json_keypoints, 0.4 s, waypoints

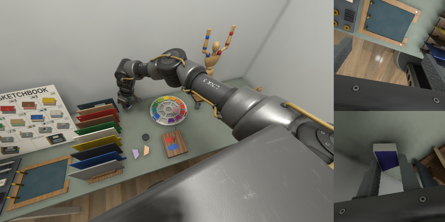R 676 -7 41, 20 22 -95, -74 67 0, 29. L 456 440 309, 0 0 -100, 0 -100 0, 110. Base. Head -25 53. Camera 118 -30 639, 54 -25 -80, -42 -91 0
{"right": {"points": [652.2, -33.6, 155.4, 694.7, -23.3, 41.0, 658.1, 9.5, 40.9]}, "left": {"points": [456.3, 440.4, 429.5, 456.2, 375.3, 309.5, 456.2, 505.3, 309.5]}, "base": [0.0, 0.0, 0.000], "head": [-0.434, 0.927]}

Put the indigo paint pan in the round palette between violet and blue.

{"right": {"points": [631.6, -78.9, 177.1, 654.7, -43.5, 62.6, 610.5, -42.0, 62.7]}, "left": {"points": [455.9, 439.6, 429.7, 455.9, 374.7, 309.7, 455.9, 504.7, 309.7]}}
